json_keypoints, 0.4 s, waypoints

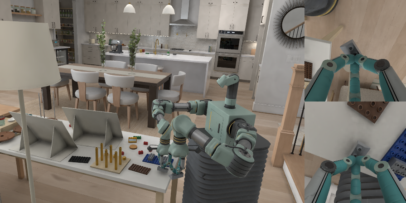R 434 37 53, 0 0 -100, -56 -83 0, 0, tips 0 -7 147, 6 5 147, -6 5 147. L 449 316 202, 0 0 -100, -23 97 0, 0, tips 0 7 147, 6 -5 147, -6 -5 147. Base. Camera 799 1227 833, -22 -93 -29, -98 21 5
{"right": {"points": [433.7, 37.3, 173.2, 439.5, 45.1, 53.2, 428.3, 28.5, 53.2], "thumb": [0.0, -6.7, 147.1], "index": [5.6, 4.5, 146.7], "middle": [-6.2, 4.8, 146.7]}, "left": {"points": [449.4, 316.4, 321.9, 447.2, 326.0, 201.9, 451.7, 306.5, 201.9], "thumb": [0.0, 6.6, 147.1], "index": [5.5, -4.7, 147.1], "middle": [-6.4, -4.9, 146.8]}, "base": [0.0, 0.0, 0.000]}

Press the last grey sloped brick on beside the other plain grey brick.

{"right": {"points": [405.1, -49.2, 267.1, 410.8, -41.3, 147.1, 399.6, -57.9, 147.1], "thumb": [0.0, 3.9, 141.3], "index": [-6.0, -3.4, 139.3], "middle": [5.9, -3.3, 139.1]}, "left": {"points": [421.2, 197.8, 287.8, 425.6, 206.9, 167.9, 417.0, 188.9, 167.8], "thumb": [0.0, -3.2, 142.1], "index": [-6.2, 3.3, 139.5], "middle": [4.5, 2.2, 140.0]}}
